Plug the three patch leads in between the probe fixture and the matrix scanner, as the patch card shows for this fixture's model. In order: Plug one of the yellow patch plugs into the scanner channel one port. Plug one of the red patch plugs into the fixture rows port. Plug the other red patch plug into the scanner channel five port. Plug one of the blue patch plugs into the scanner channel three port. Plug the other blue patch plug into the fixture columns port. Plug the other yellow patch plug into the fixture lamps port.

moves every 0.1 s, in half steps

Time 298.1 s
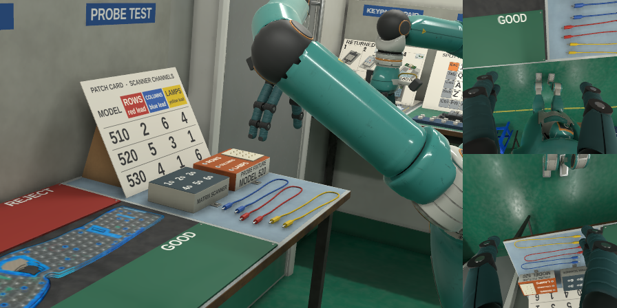C515 R591579615500600500441500419126t500425646i512574647m488574647e657533649 L530573565500600499559501581126t500575645i512426647m488426647e522527491

hold
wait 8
Rt500501500i500499500m500499500 L498500496
R497504498t500509500i500491500m500491500 L483496477503494495500
R492508498t500512500i500488500m500488500 L468492456506486490500
R489508496t500511500i500489500m500489500 L458490437508482486500
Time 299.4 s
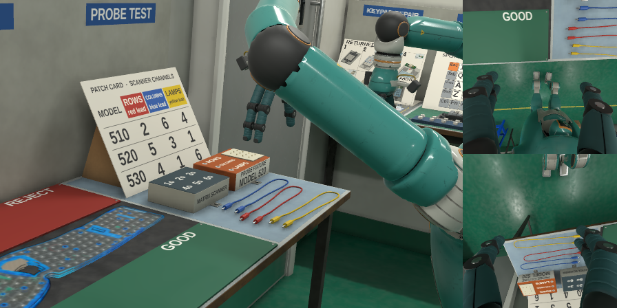C515 R590581615500600500441500419112t500435646i512563647m488563647e656533649 L526571558505600503553495585126t500575645i512426647m488426647e520529485

R489508496t500508499i500490499m500490499 L455492426509480484500
Rt500506500i500489500m500489500 L455492414510476483500
Rt500506500i500489500m500489500 L456494405511474481500e505528395
Rt500506500i500488500m500488500 L459496395511474481500e516532389
Rt500507500i500489496m500489496 L465498389511474481500e523540388
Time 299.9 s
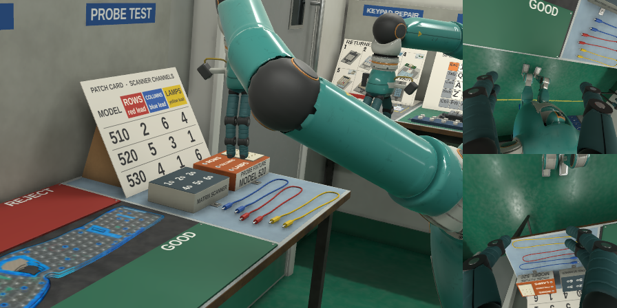C515 R589581614499600500441500419086t500445646i512547647m488547647e655533649 L514570533520597517529478593126t500575645i512426647m488426647e520537457

Rt500508500i500489492m500489492 L472504385513472482500e532546389
Rt500508500i500487485m500487485 L482506383513470482500
Rt500509497i500488487m500488487 L491506384513472482500
Rt500509493i500489492m500489492 L498508388513472485500
Rt500509490i500490497m500490497 L505508395512472486500
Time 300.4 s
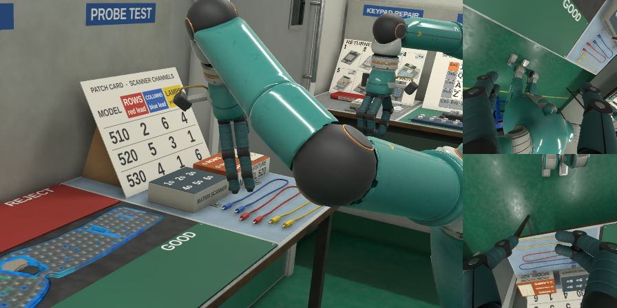C515 R589581614499600500441500419053t500459641i512528631m488528631e655533649 L511571501527589536498463593126t500575645i512426647m488426647e534551428

Rt500512486i500488499m500488499 L513508401511476488500
Rt500511490i500495500m500495500 L518510409509478489500
Rt500509494i500495500m500495500 L521510420508478491500
Rt500506498 L522508434507480492500
Rt500505500 L521506448506484494500
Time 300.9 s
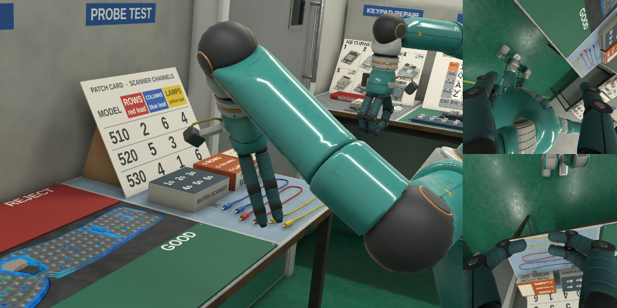C515 R589581614499600500441500419030t500473629i512519631m488519631e655533649 L516573479525583550476456586126t500575645i512426647m488426647e552562412

Rt500506500 L513502470505492496500
Ri500499499m500499499 L503500490
Rt500506498i500496498m500496498
Rt500501500i500499500m500499500
Rt500504498i500496499m500496499
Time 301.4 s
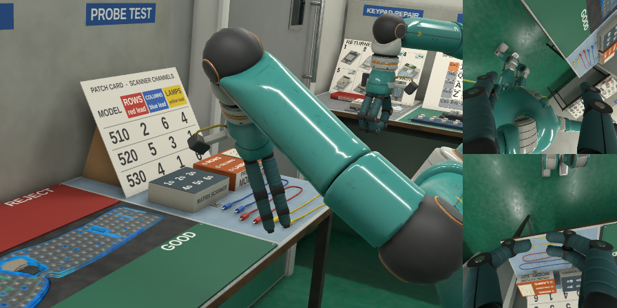C515 R589581614500600500441500419021t500479629i512517630m488517630e655533649 L517573477525582552473455585126t500575645i512426647m488426647e556564410

R501490498t500500501i500500501m500500501e495504504 L500490500e515466497
R501474498t500501501i500502501m500502501e492500509 L501474498499500502500e529430494
R502460501502500501500e493486508 L503460499e533412496
R500448500e494478503 L503448499501500503500e529408498
R501450498t500501500e495476501 L501448498e521420500
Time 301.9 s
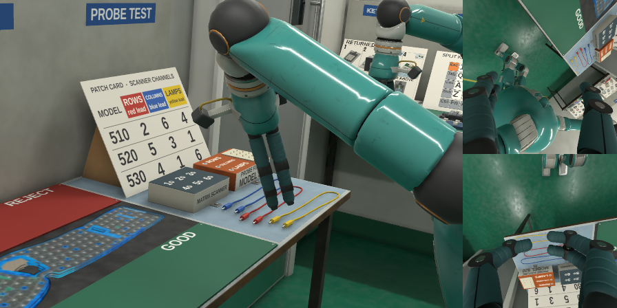C515 R589571614499600501441500419021t500480630i512518631m488518631e653531650 L518563477524582552474454585126t500575645i512426647m488426647e562547409

R501456498500500500500e500472500 L500456500502500501500e514432499
R500458500501500503500e501468498 L500458500e513434498
R500454500e502464497 L501454498e513430498
R503456499e503462495 L503454499e513430498
R501460498e504462493 L500460500e511434497
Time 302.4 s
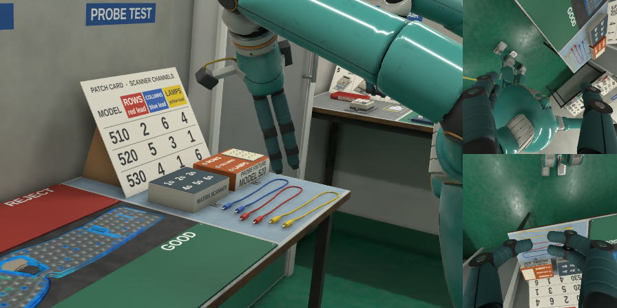C515 R590559614498600501441500419020t500481629i512518631m488518631e653522649 L518551476524582552474454585126t500575645i512426647m488426647e566527409

R500462500e502464492 L499462502e508434498
R499468502e502468492 L497466501e505436499
R496482502499500497500e502474492 L496480502498500499500e504440498
R495500504498500496500e498494496 L495496504497500498500e499458502
R496508502e495508501 L496504502e498482503
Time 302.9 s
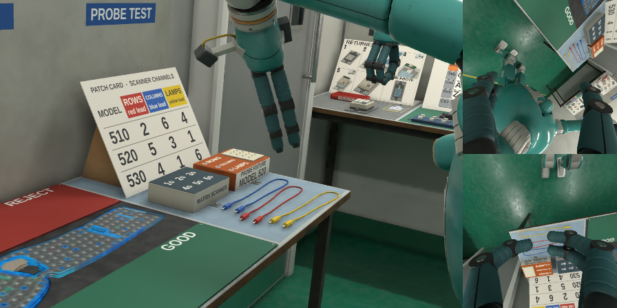C515 R589554614500600500441500419020t500481629i512518631m488518631e654514647 L518545477526582551473455585126t500575645i512426647m488426647e566511409

hold
R501494498
hold
L501498498
B507501500
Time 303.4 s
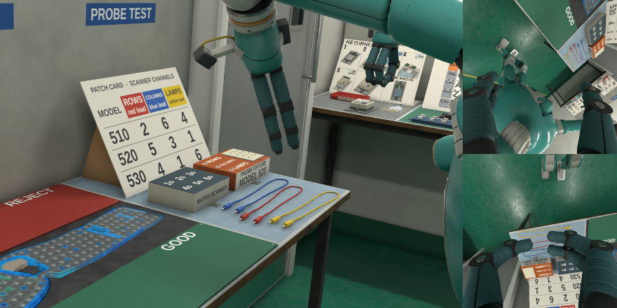C515 R589554614500600500441500419020t500481629i512518631m488518631e653516647 L517545477525582551474455585126t500575645i512426647m488426647e566511409

B520503500
B535505500
B547507500
B551507500
B548507500
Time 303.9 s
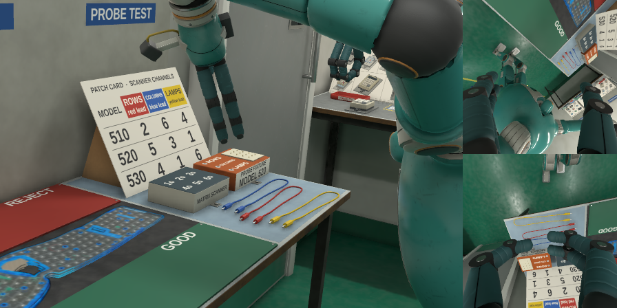C515 R568554625500600500441500419020t500481629i512518631m488518631e636516656 L497546488526582551473455585126t500575645i512426647m488426647e549511418

B539506500
B525504500
hold
hold
hold
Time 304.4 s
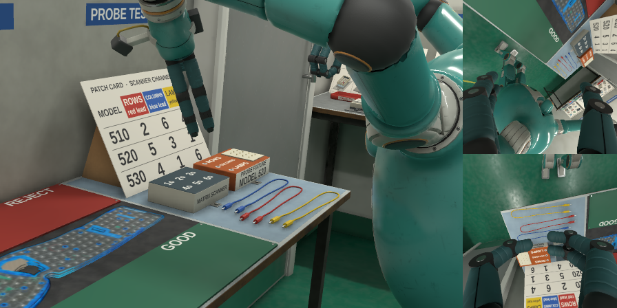C515 R561554629500600500441500419020t500481629i512518631m488518631e625516662 L490545491525582551474455585126t500575645i512426647m488426647e538511424

hold
hold
hold
hold
hold
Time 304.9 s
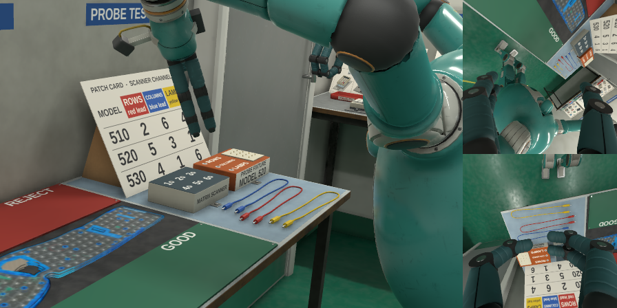C515 R561554629500600500441500419020t500481629i512518631m488518631e625516662 L490545491526582551474455585126t500575645i512426647m488426647e538511424

hold
hold
E503499
E517496
E537492
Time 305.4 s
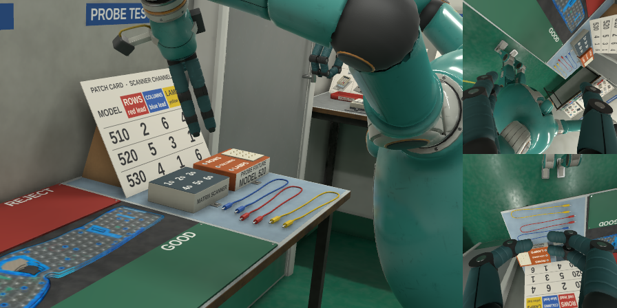C515 R561554629499600500441500419020t500481629i512518631m488518631e625516662 L489545491525582551474455585126t500575645i512426647m488426647e538511424

E548490
E540492
hold
hold
hold
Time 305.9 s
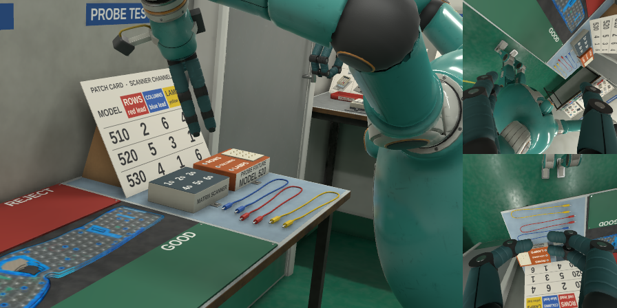C515 R561554629499600500441500419020t500481629i512518631m488518631e625516662 L489545491525582551474455585126t500575645i512426647m488426647e538511424

hold
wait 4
R499502499500498500500
R497506495497494500500
R495512490494490500500
R494516489493488499500
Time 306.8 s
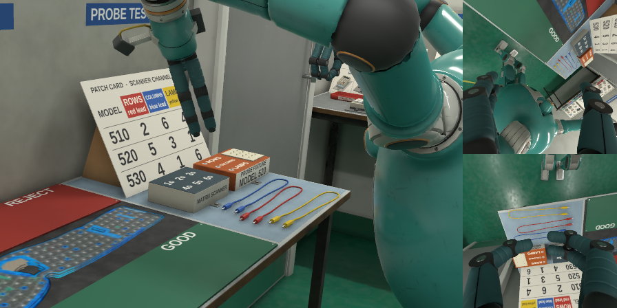C515 R560555627500600498446498416020t500481629i512518631m488518631e625516662 L489545491525582551474455585126t500575645i512426647m488426647e538511424

R491520486492484500500
R489522482490482502500
R487526478489478501500
R486530474486474501500
R486534471485472502500
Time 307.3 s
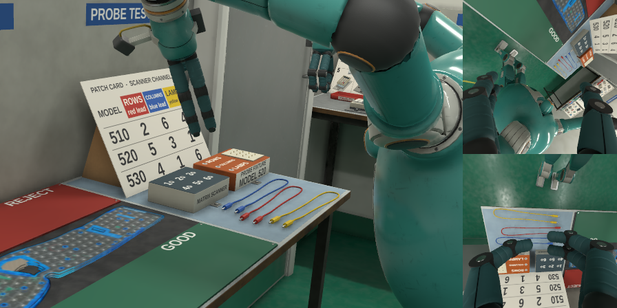C515 R557563621501599487465488407020t500481629i512518631m488518631e621521663 L489545491525582551474455585126t500575645i512426647m488426647e538511424

R485536468482470505500
R487538464479468505500
R486538461478466507500
R485540457475464510500
R486542453474462511500
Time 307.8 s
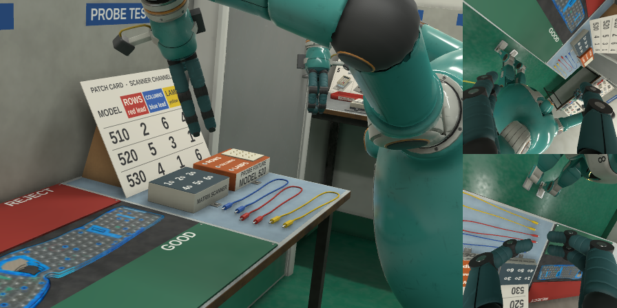C515 R553573610502594466497467406020t500481629i512518631m488518631e617531664 L489545491525582551474455585126t500575645i512426647m488426647e538511424

R486544447473462516500
R487542446470462519500
R488540444467462522500e492554500
R488538441466464523500e493556499
R489536437465466528500e494564498
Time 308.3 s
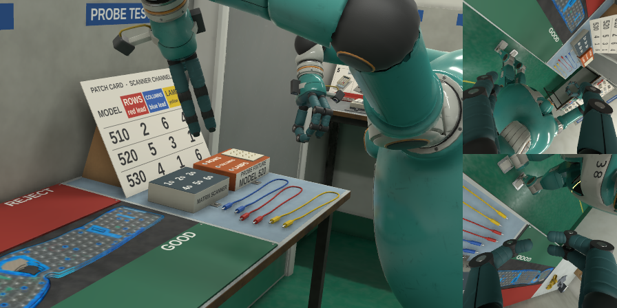C515 R549584593502580441538444426020t500481629i512518631m488518631e613546664 L489545491525582551474455585126t500575645i512426647m488426647e538511424

R488534436464468532500e497570495
R489530437461472535500e501572490
R489524437460474539500e505574488
R488522438461480543500e508578485
R485518441462486546500e513582482
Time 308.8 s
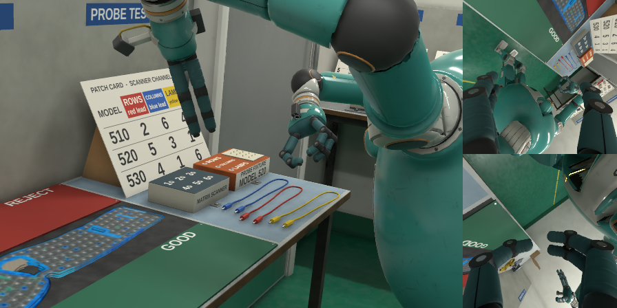C515 R546591575495553415574444461020t500481629i512518631m488518631e613567661 L489545491526582551473455585126t500575645i512426647m488426647e538511424

R484512446462490549500e517582478
R484510451463496550500e522582472
R483508456465504552500e526582467
R481506461469510553500e530582463
R478506470472518553500e534580458
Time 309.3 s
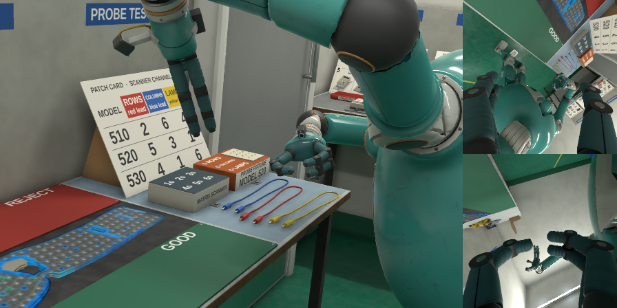C515 R540593562477516404593476474020t500481629i512518631m488518631e619589653 L489545491525582551473455585126t500575645i512426647m488426647e538511424

R473502479476524551500e540576455
R471498488479532551500e541572451
R464492498485540550500e538562451
R454478510489548549500e530550454
R446462522494554546500e518538462
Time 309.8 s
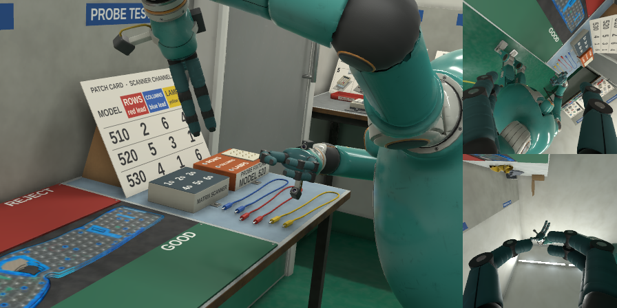C515 R529589562445482419581513442020t500481629i512518631m488518631e629607641 L490545491525582551474455585126t500575645i512426647m488426647e538511424

R441452533501558538500e505528470
R440450543505562531500e497520476
R445458550507562522500e493514481
R451474552512560511500e492514479
R458488553517556502500e489512482
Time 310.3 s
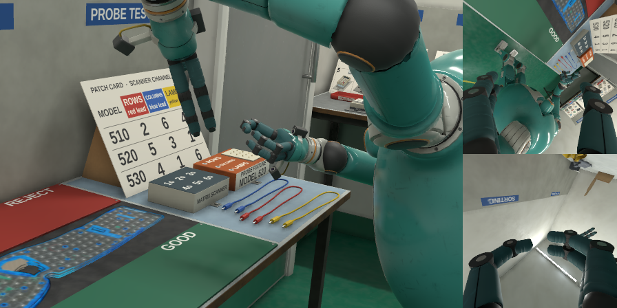C515 R513578576414472458533533411020t500481629i512518631m488518631e628612634 L489545491525582551474455585126t500575645i512426647m488426647e538511424

R462500552518550492500e484506488
R463520545516540479500e476496500
R462536533514528467500e465482512
R464550522510516458500e460470524
R472556513509508454500e458460529
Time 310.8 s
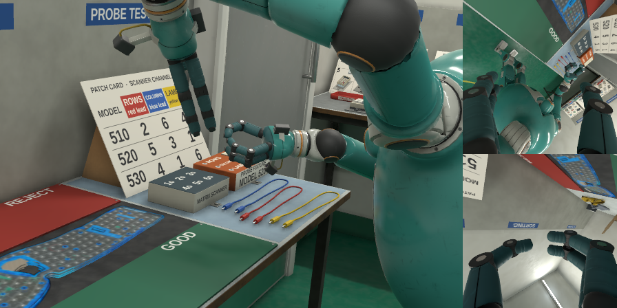C515 R502587586402501481518539410020t500481629i512518631m488518631e621609636 L489545491525582551474455585126t500575645i512426647m488426647e538511424

R482558508507502453500e459456534
R492556506510498453500e459454534
R502556507511496454500e462454531
R510554506513496452500e465452528
R519550506514494454500e466450526
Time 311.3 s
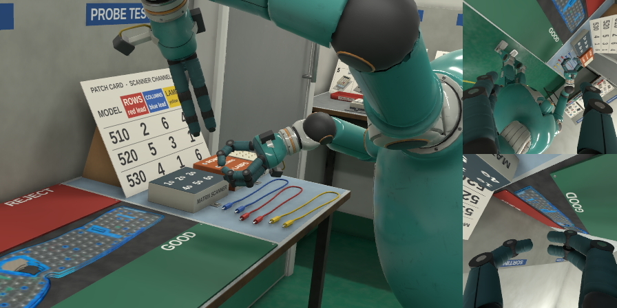C515 R503603587412545482536537415020t500481629i512518631m488518631e611597644 L489545491525582551474455585126t500575645i512426647m488426647e538511424

R526544507516492455500e469450523
R533542508516490455500e471454520
R537532509516488458500
R542528510515488459500
R545520513513488461500
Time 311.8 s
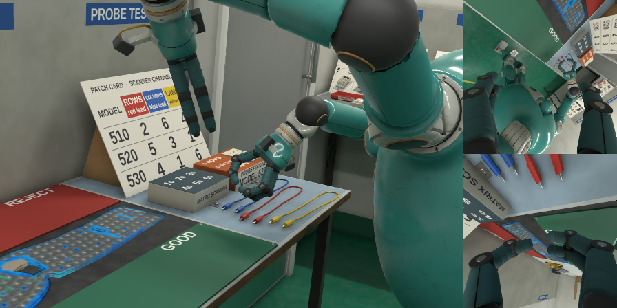C515 R513614590438577484558531425020t500481629i512518631m488518631e604584649 L489545491525582551474455585126t500575645i512426647m488426647e538511424

R548516513513488461500
R548510513513488464500
R548504513514488467500
R548500513511488470500
R545498513510488471500
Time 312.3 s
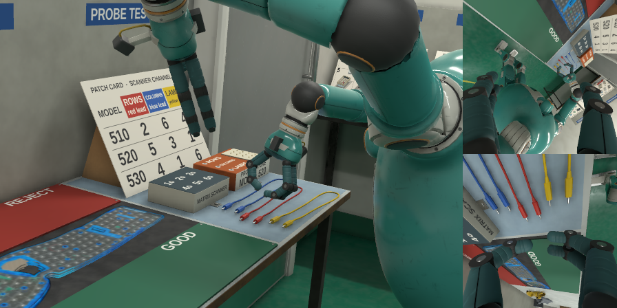C515 R527616594467594489574518435020t500481629i512518631m488518631e599574652 L489545491525582551474455585126t500575645i512426647m488426647e538511424

R540494512508488473500
R538492512507490474500
R535492512506492478500e492472506
R530492511506492481500e493472505
R527490508505492483500
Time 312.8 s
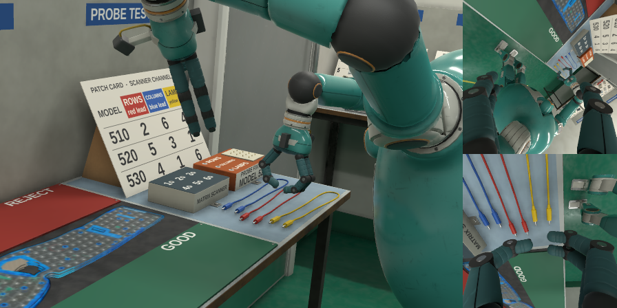C515 R537614597488599493582506443020t500481629i512518631m488518631e597567653 L489545491525582551474455585126t500575645i512426647m488426647e538511424

R522490506503492487500
R517494505502494489500
R514494505502496491500
R510494504502498494500
hold
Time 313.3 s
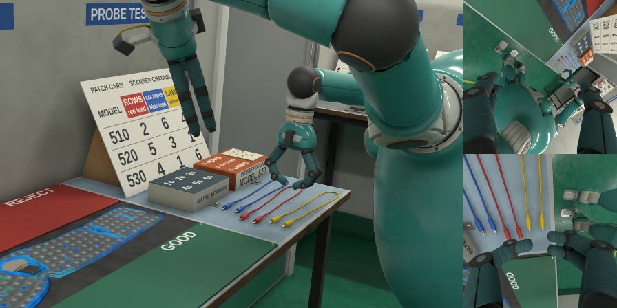C515 R542612598497600495584500447020t500481629i512518631m488518631e596564654 L489545491525582551474455585126t500575645i512426647m488426647e538511424

hold
R506526500502500504500
R511550499503498508500
R516562500506498511500
R516564500508500512500
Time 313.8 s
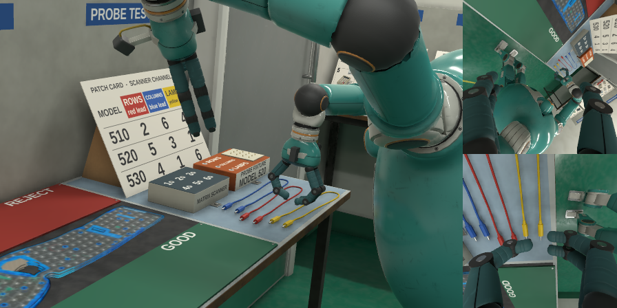C515 R544623599490600499585508447020t500481629i512518631m488518631e599569654 L489545491525582551474455585126t500575645i512426647m488426647e538511424

R511558499505500510500
R506542500503500505500
R503532500
R503526500
R500518500
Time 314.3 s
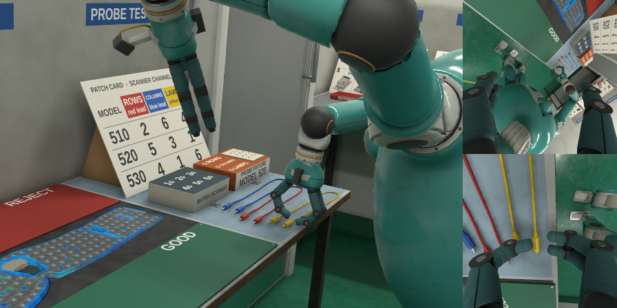C515 R545633599487599501584512447020t500481629i512518631m488518631e603575654 L489545491525582551474455585126t500575645i512426647m488426647e538511424

R500512500
R501506499497500497500
R505502497497500495500
R507500495497500495500
R507500495497500495500
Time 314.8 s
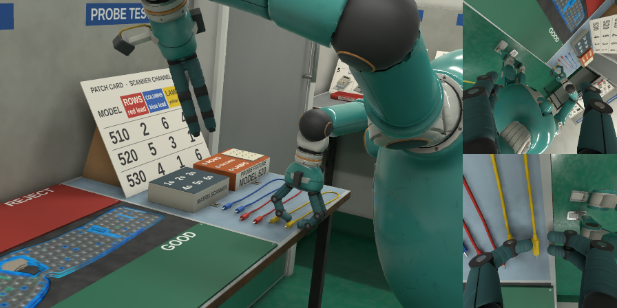C515 R546635598490600499585508447020t500481629i512518631m488518631e603576653 L489545491525582551474455585126t500575645i512426647m488426647e538511424

R510502495495500493500
R510502495492500491500
R507502495494500492500
R505502497497500495500
R503502497
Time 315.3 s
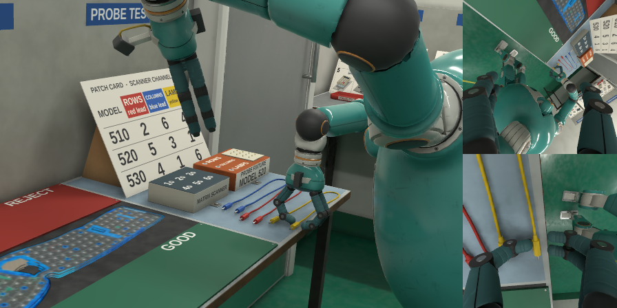C515 R548635597497600494585500447020t500481629i512518631m488518631e603576653 L489545491525582551474455585126t500575645i512426647m488426647e538511424

R501502499
hold
hold
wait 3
R499502499
R499504499
